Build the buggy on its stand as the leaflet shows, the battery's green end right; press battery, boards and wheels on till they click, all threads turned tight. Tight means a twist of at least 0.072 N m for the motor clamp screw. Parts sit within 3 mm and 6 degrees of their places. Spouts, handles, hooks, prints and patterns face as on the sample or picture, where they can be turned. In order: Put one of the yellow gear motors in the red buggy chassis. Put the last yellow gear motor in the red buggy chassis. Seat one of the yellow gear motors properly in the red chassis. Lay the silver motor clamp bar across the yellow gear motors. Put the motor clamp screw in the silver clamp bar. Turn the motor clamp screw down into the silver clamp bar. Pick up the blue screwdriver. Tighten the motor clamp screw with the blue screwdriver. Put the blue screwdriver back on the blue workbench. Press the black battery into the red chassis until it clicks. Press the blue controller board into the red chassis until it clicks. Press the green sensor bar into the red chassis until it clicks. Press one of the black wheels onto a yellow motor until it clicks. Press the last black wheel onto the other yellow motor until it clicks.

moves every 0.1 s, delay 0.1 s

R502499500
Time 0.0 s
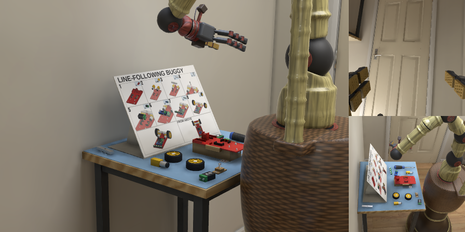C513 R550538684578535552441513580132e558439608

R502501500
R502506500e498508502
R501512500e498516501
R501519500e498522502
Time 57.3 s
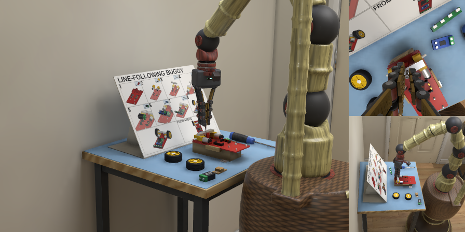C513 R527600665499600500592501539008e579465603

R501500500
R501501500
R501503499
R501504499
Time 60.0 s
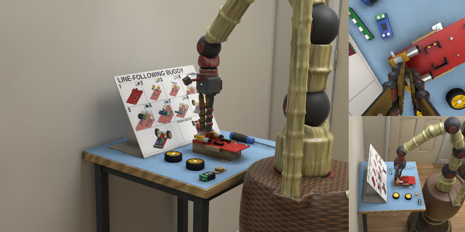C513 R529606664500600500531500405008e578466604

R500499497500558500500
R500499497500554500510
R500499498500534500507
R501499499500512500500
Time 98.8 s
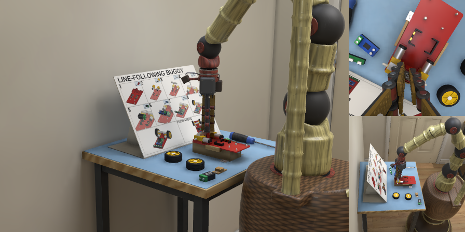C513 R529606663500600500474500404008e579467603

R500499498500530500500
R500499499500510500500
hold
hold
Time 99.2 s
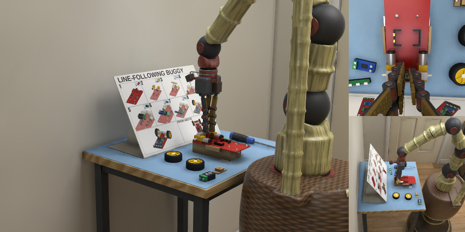C513 R529606662500600500440500420008e579466603

R501499500
hold
hold
R501496500
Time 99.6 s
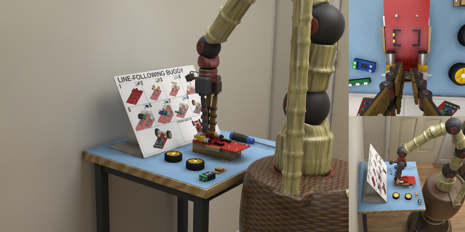C513 R529606662500600500440500420014e579466602

R502493501
R506488505
R512486510501500500536
R521487520502500501500
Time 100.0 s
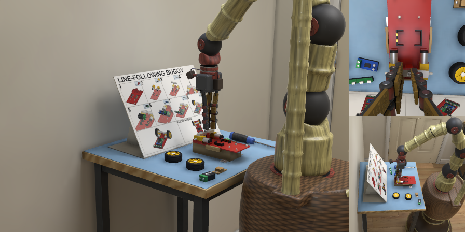C513 R530603663500600500440500420014e580466602

R530492530503501500500
R538499539501501498500
R543505543498501495500
R544509543494502493500
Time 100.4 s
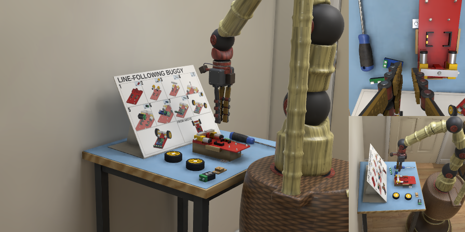C513 R544601677501600501439502421022e583466604

R541512539492502491500
R533515530493501492500
R525516520495500494500
R515513509498500496500
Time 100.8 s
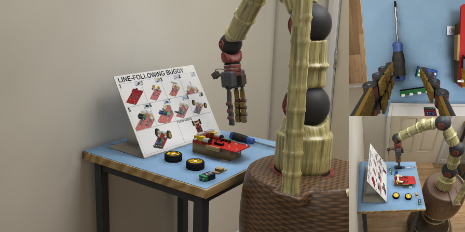C513 R559607693511599490437499422050e580471622

R506509501
R501504498
hold
hold
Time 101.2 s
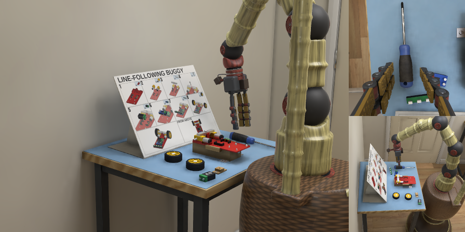C513 R562611694513599489437500422050e579473627

hold
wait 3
R499498499499500500500
hold
R500498499
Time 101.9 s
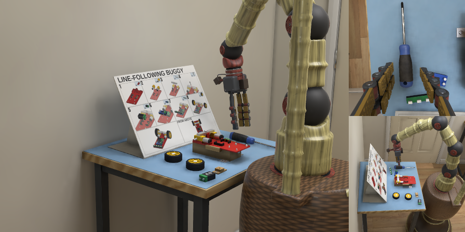C513 R561611694513598488437499422050e579474628

hold
R501500498
R501503498
R502508499501499500500
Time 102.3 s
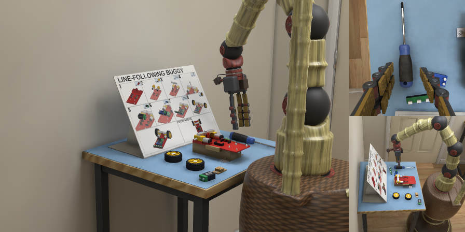C513 R562611694513598488437499422050e579474628

R504514499
R504517498
R503517497
R502513497
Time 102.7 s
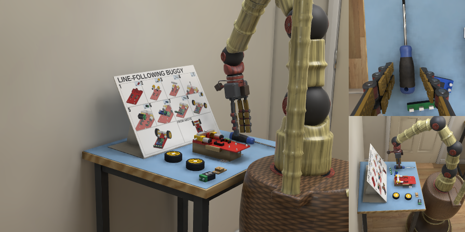C513 R563618694514598489438500422050e578476631

R502508498
R501503499
hold
hold
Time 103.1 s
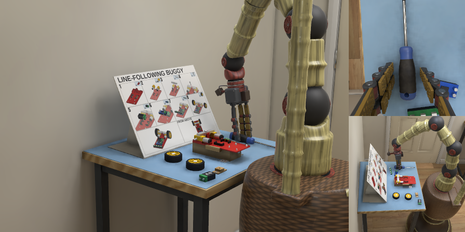C513 R563621694513598489438500422050e578477633

R500498498500500500460
R500498498500500500460
R500499499500500500460
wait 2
R500498499500500500460
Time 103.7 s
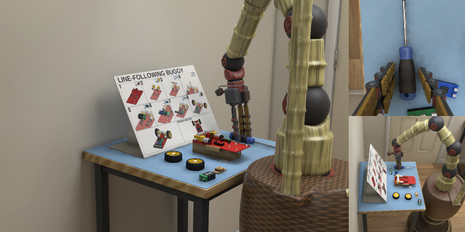C513 R563622694514598489438500422041e578478633

R500498498500500500463
hold
hold
hold
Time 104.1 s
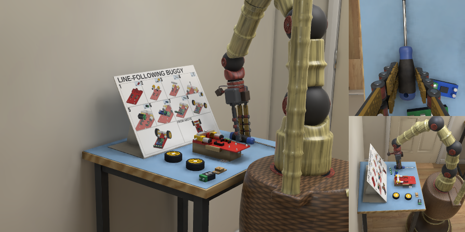C513 R563622694513598489438499422033e578477633

hold
hold
R500494499
R499489498499498501500
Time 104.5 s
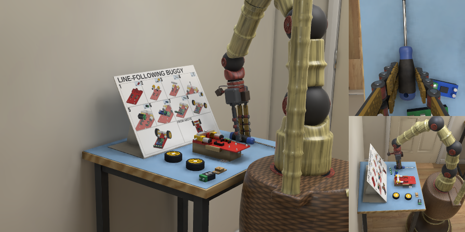C513 R563622694513598489438499422032e578477633

R496481496496494504500
R492474493492489508500
R487468488487482513500
R482464484483476518500
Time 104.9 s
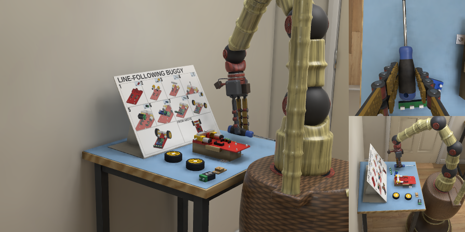C513 R561613692507598482448488415032e579475630

R478460482481472524500
R476458481480470529500
R475457479482470533500
R475456479483472536500
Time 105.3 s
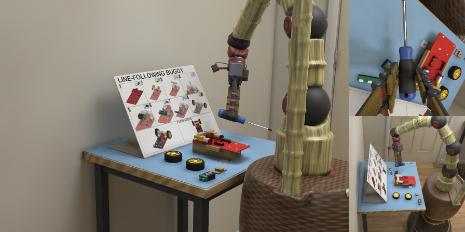C513 R551596684486588455497454411032e582474632

R475456478485474539500
R475457479487475541500
R475458479490478543500
R476459479491482544500
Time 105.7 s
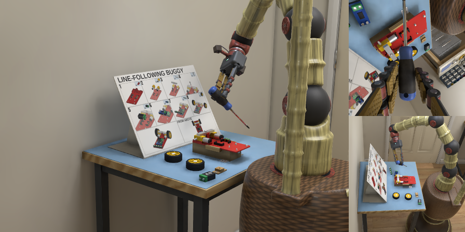C513 R541578676465562430557455431032e583476638

R478465480492486542500
R481474483494490537500
R486486488496494528500
R491497492497497518500
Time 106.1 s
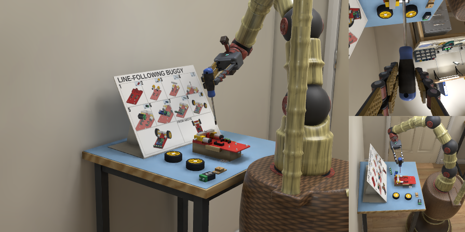C513 R532566669454534418584487447032e582480643

R496504495498499509500
R499506497
hold
hold
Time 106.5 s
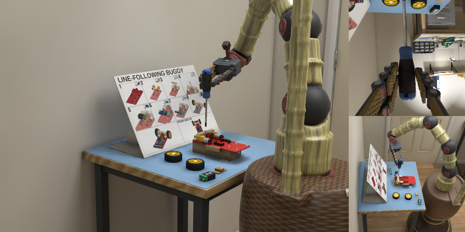C513 R530568667451523416586500450032e581483647

hold
hold
R500499499
R501501499
R501503498
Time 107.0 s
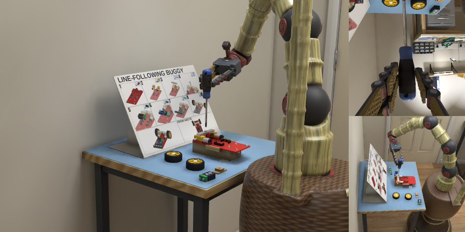C513 R530568667451523416586500450032e581483647

R501504498
R500504497501499500500
R499504497
R498504496
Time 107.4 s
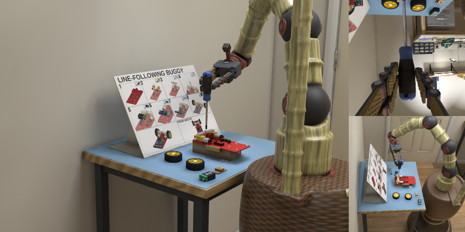C513 R530570667451524416587501450032e581484648

R499503496
R499503496
R500498499
hold
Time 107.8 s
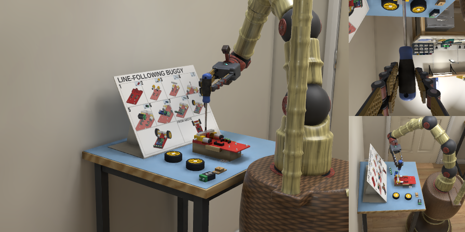C513 R530571666452524416587501450032e580484648

hold
hold
hold
hold
R501499498500507500500
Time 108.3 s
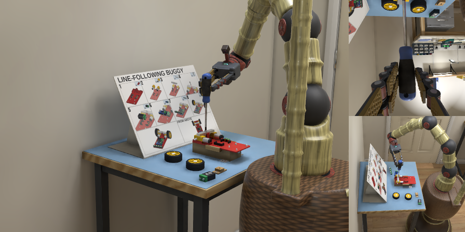C513 R530571666452524416587501450032e580484648

R502500497500514500500
R503501497500516500500
R502501497500516499500
R500501497500516499500
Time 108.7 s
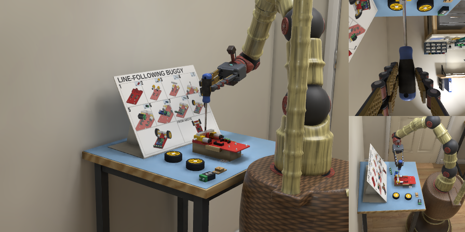C513 R531571666438523425577502437032e585481644

R500501497500516499500
R501501497500515499500
R501501497500515499500
R501501497500516499500
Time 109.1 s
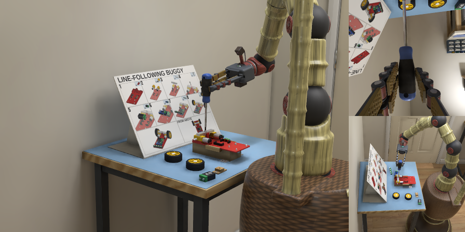C513 R531571665422523442560501420032e590477636

R500501497500516499500
R500501497500516499500
R500501497500516499500
R500501497500516499500
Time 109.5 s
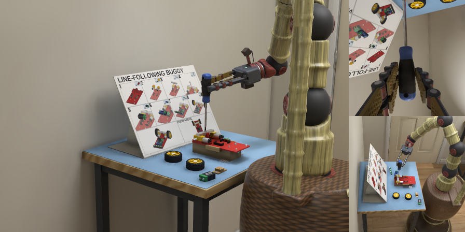C513 R531571664410523462539501408032e594473626

R500501497500515499500
R500501497500516499500
R500501497500516498500
R500501497500512498500
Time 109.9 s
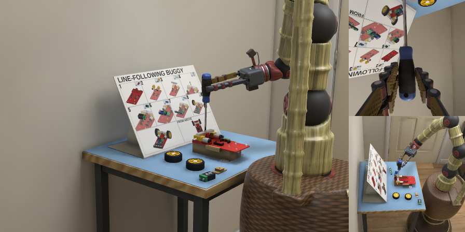C513 R531571664404523484517501401032e595470615

R500501498500509499500
R501501499499506499500
R501501499500504499500
hold
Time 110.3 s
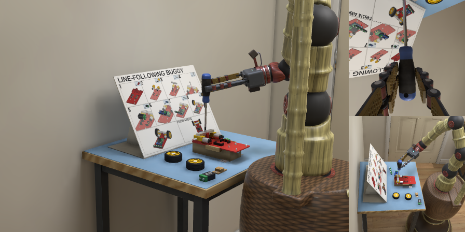C513 R531571663403523498502501400032e596468608

R500501498
hold
hold
R500500499500497499500
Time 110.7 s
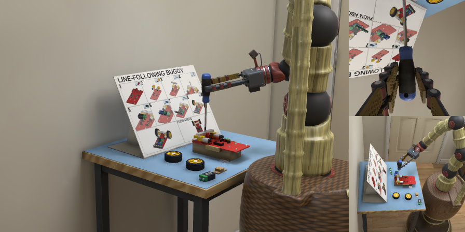C513 R531571663403523499501501400032e595468607

R500499500500493499500
R501497500
R501493499
R501489498
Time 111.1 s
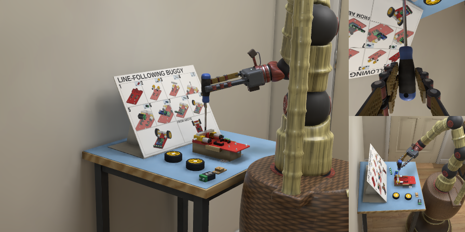C513 R531571663403524493507500400032e595468610

R501487497
R500491498500499500500
hold
hold
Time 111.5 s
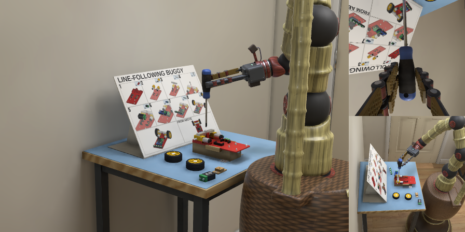C513 R531567663403524493507501400032e595467606

hold
hold
hold
R501498499
hold
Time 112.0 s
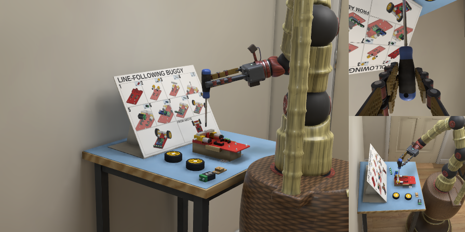C513 R531567663403524493508501400032e595467606

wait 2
R502497499499500499500
R503495501498501497500
R507496505496501491500
R511499509493502484500
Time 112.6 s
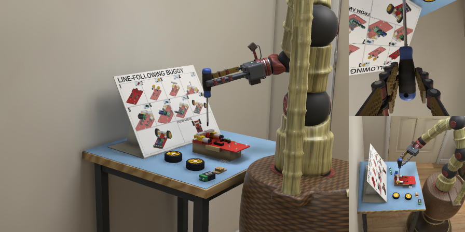C513 R532566664404527493507498400032e595466604

R517506515490503477500
R521514519488505471500
R523524522487507468500
R524532523488509467500
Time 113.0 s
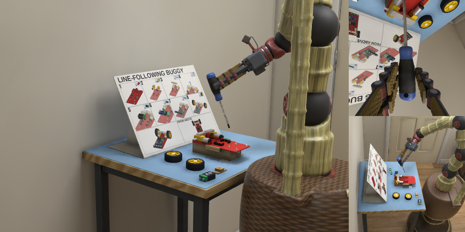C513 R540571671420559491498481402032e594463598

R525540522490511466500
R526545522492512466500
R526547521493513466500
R525548521494513466500
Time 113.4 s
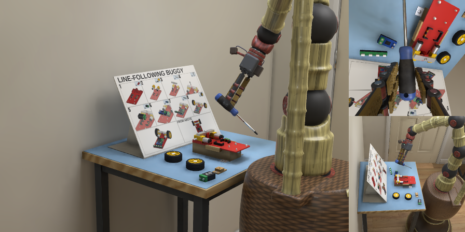C513 R551589681456589489470474408032e592462605

R524547521496513466500
R523544520498513468500
R519539516500511473500
R515533511501508480500
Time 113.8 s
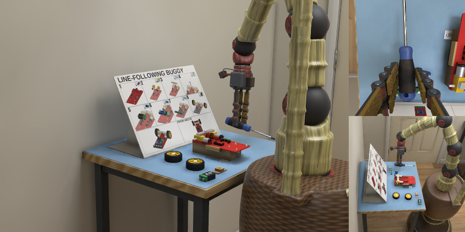C513 R560609691499599488444489418032e584468623

R509526505502505488500
R505519500501502494500
R502512498
R500506498
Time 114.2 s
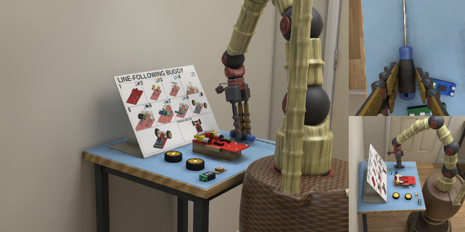C513 R564620694514598489438500422032e577474634

R500502498
hold
hold
R501499499500500500514
hold
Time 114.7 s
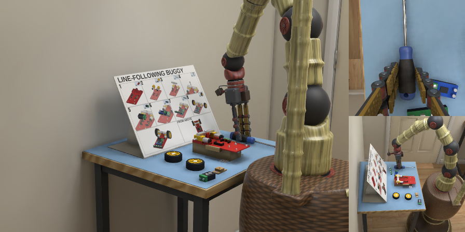C513 R564621694514598489438500422032e577475635

hold
R500498498
hold
hold
